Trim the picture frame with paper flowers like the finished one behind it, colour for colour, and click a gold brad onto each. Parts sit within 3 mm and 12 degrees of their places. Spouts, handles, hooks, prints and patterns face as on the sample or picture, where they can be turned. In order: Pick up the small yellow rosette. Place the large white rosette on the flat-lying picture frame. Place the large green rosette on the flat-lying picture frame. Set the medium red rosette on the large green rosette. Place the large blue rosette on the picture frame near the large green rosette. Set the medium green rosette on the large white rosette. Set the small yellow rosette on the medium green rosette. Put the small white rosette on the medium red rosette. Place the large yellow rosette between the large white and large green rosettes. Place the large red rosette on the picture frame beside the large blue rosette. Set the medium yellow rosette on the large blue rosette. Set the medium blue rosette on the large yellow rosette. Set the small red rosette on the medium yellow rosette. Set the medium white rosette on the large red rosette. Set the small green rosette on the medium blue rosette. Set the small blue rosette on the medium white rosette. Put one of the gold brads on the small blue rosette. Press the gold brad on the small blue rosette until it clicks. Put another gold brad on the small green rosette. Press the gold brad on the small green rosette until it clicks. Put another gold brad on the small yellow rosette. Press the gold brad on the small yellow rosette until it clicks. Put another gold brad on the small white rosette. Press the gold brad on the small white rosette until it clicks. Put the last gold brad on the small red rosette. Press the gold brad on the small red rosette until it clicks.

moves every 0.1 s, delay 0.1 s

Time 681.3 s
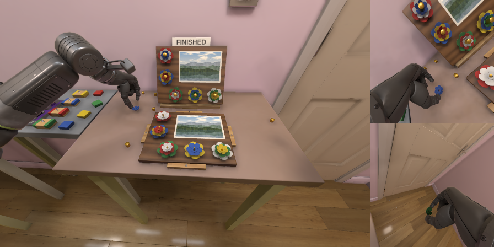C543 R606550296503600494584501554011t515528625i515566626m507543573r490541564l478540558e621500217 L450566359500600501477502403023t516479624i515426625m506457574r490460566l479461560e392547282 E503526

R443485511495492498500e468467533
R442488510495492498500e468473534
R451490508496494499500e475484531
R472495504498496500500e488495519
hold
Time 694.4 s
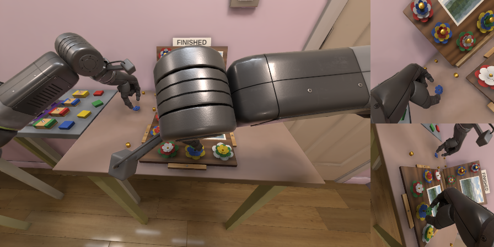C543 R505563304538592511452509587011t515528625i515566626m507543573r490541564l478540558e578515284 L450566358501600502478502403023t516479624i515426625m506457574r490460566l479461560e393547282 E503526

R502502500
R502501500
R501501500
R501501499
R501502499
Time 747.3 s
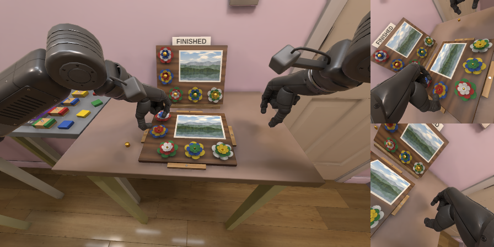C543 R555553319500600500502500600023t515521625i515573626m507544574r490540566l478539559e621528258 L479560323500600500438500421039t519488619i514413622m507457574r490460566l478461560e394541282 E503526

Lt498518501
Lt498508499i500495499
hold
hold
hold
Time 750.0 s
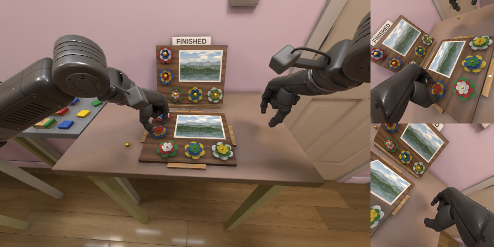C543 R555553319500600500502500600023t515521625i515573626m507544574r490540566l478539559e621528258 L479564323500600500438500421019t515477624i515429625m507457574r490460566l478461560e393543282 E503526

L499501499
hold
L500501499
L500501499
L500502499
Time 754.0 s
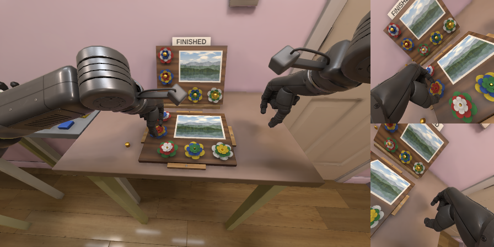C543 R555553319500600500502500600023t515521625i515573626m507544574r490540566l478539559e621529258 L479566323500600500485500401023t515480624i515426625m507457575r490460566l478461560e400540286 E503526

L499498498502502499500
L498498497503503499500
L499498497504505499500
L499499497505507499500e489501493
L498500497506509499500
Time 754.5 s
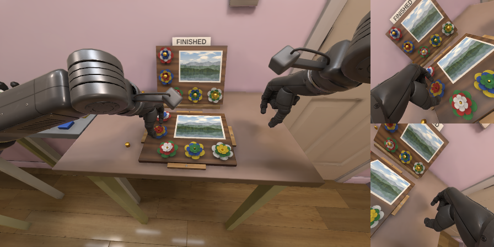C543 R555553319500600500502500600023t515521625i515573626m507544574r490540566l478539559e621529258 L478565322502600505478505403027t515483624i515424625m507457575r490460566l478461560e397540284 E503526

L498499496506508499500
L498500496505506498500
L499500497504504499500
L499501498502503499500
L500502499
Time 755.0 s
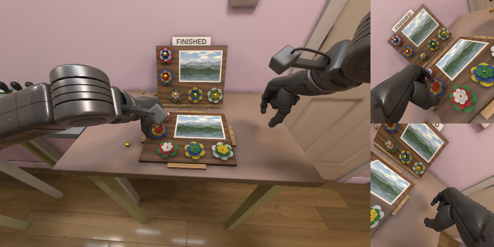C543 R555553319500600500502500600023t515521625i515573626m507544574r490540566l478539559e621529258 L478566321504599513469514406027t515483624i515424625m507457575r490460566l478461560e392542281 E503526

L500503499
L500502499
L499501499t500498500
Li500501500
L500500499501500500500
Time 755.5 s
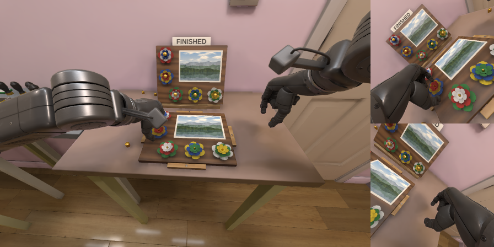C543 R555553319500600500502500600023t515521625i515573626m507544574r490540566l478539559e621529258 L478567321505599513468514406026t515481624i515424625m507457575r490460566l478461560e392543281 E503526

hold
Li500501500
hold
hold
L499499500500503500500
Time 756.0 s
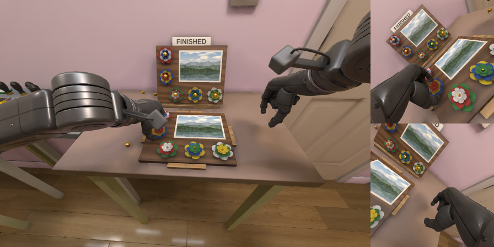C543 R555553319500600500502500600023t515521625i515573626m507544574r490540566l478539559e621529258 L478567321505599514468514406025t515481624i515425625m507457575r490460566l478461560e392543281 E503526

L498499500500506500500
L497499500500508500500
L498498500500509500500
L498498501500511500500
L498499501500511499500
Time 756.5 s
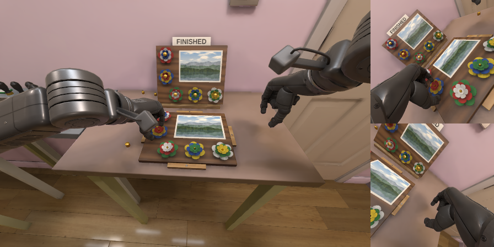C543 R555553319500600500502500600023t515521625i515573626m507544574r490540566l478539559e621529258 L477567322506599513455514412025t515481624i515425625m507457575r490460566l478461560e388545278 E503526

L497499501500511499500
L498499500501511500500
L498498500501509500500
L499499500500507500500
hold
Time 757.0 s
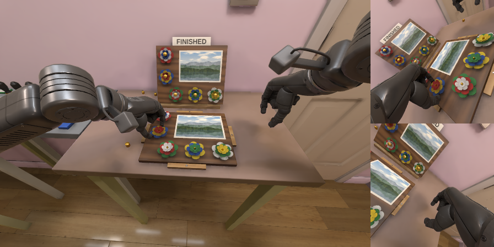C543 R555553319500600500502500600023t515521625i515573626m507544574r490540566l478539559e621529258 L476567322509599512441515421025t515481624i515425625m507457575r490460566l478461560e385547275 E503526

hold
hold
hold
hold
hold
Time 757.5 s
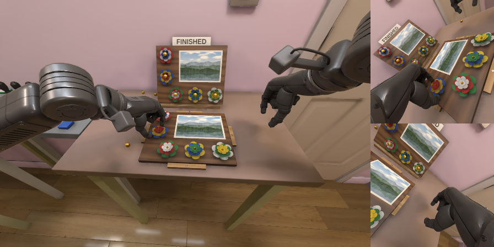C543 R555553319500600500502500600023t515521625i515573626m507544574r490540566l478539559e621529258 L476567323509599512440514421025t515481624i515425625m507457575r490460566l478461560e385547275 E503526

hold
hold
L500499500500502500500
L500499500500504500500
L499499500500505500500
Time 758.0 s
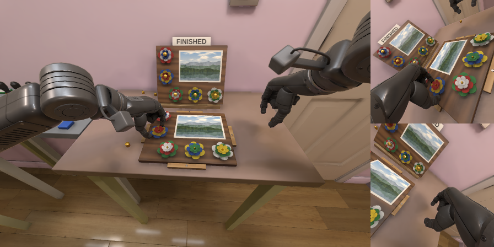C543 R555553319500600500502500600023t515521625i515573626m507544574r490540566l478539559e621529258 L476567323509599511438514423025t515481624i515425625m507457575r490460566l478461560e385547275 E503526

L499499500500505500500
L500499500500506499500
L500498500501506499500
L499499500500506500500
L499499500500505500500
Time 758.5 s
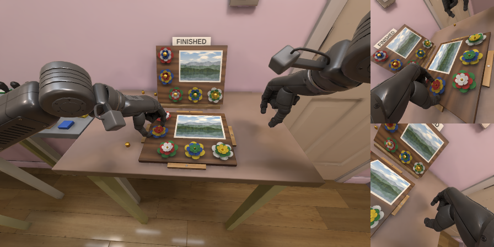C543 R555553319500600500502500600023t515521625i515573626m507544574r490540566l478539559e621529258 L476567323511599510430515430025t515481624i515425625m507457575r490460566l478461560e384548274 E503526

L500499499
hold
hold
hold
hold
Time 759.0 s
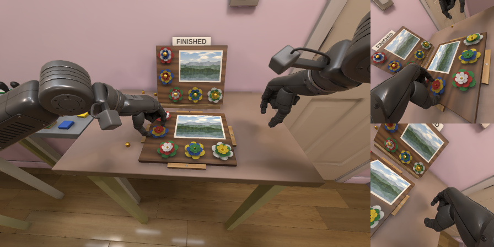C543 R555553319500600500502500600023t515521625i515573626m507544574r490540566l478539559e621529258 L476567323511599510429515431025t515481624i515425625m507457575r490460566l478461560e384548274 E503526

hold
L500499499500499500500
L500499499500497501500
L500499499500496501500
L500499499500495500500
L499499499500496500500
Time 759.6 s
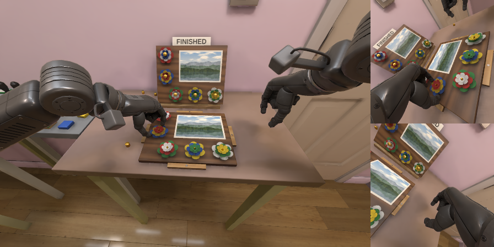C543 R555553319500600500502500600023t515521625i515573626m507544574r490540566l478539559e621529258 L476567323510599510432514428025t515481624i515425625m507457575r490460566l478461560e385548275 E503526

L499499499501497500500
L500499498500498500500
L500499498500499500500
L500499499
hold
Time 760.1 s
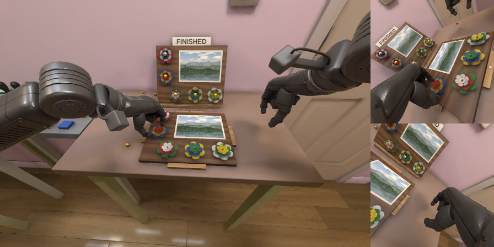C543 R555553319500600500502500600023t515521625i515573626m507544574r490540566l478539559e621529258 L476567323509599511435514426025t515481624i515425625m507457575r490460566l478461560e385548275 E503526

hold
hold
L500499499500499500500
L500498499500497500500
L500498499500496500500
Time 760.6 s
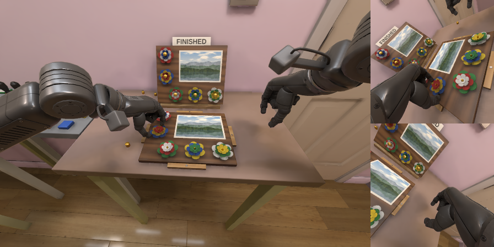C543 R555553319500600500502500600023t515521625i515573626m507544574r490540566l478539559e621529258 L476567323509599511436514424025t515481624i515425625m507457575r490460566l478461560e385548275 E503526

L500499498500496500500e500496500
L500499498500496500500
L500498499501496500500
hold
hold
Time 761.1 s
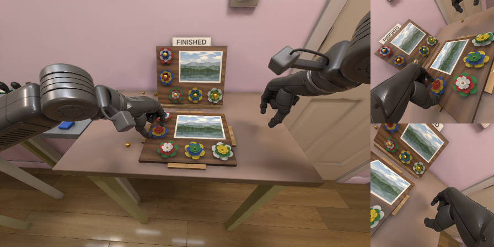C543 R555554319500600500502500600023t515521625i515573626m507544574r490540566l478539559e621529258 L476567323509599512441515421025t515481624i515425625m507457575r490460566l478461560e385546275 E503526

hold
L499499498499501500500t500503500i500497500
hold
L500497499499502501500
L501495499
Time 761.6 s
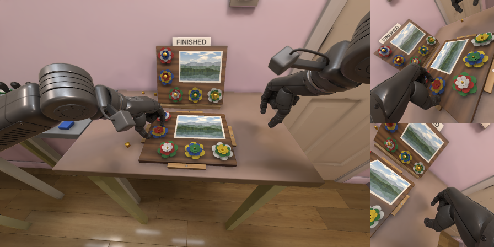C543 R555554319500600500502500600023t515521625i515573626m507544574r490540566l478539559e621529258 L476567323508599511440514421028t515483624i515423625m507457575r490460566l478461560e385546275 E503526

L501491499500501500500
L499489499
L497489498500500500500
L494490496499499501500
L488490493498497501500
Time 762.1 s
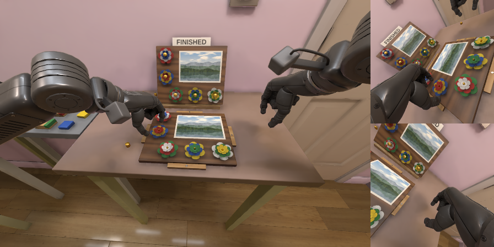C543 R555554319500600500502500600023t515521625i515573626m507544574r490540566l478539559e621529258 L475563322508599510439513422029t515484624i515423625m507457575r490460566l478461560e385544275 E503526

L481489490497496502500
L472493486496494503500
L467500483495492504500
L469505484495493503500
L475507487495494503500
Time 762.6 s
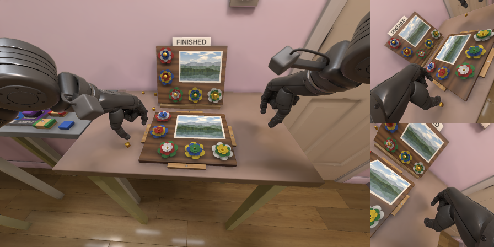C543 R555553319500600500502500600023t515521625i515573626m507544574r490540566l478539559e621529258 L461561315502600504448504415029t515484624i515423625m507457575r490460566l478461560e378543267 E503526

L483506491
L490504494498498502500
L495502497499499501500
hold
L500499499
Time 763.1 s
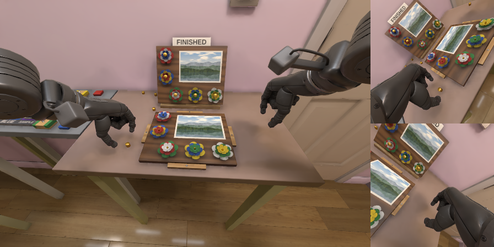C543 R555554319500600500502500600023t515521625i515573626m507544574r490540566l478539559e621529258 L456564313500600500451500413029t515484624i515423625m507457575r490460566l478461560e376544263 E503526

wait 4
L501499499
hold
hold
hold
Lt500501500i500499500
Lt500507501i501492501m499499511
Lt500517501i504483501m498486534
Lt500524499i507476499m499463546
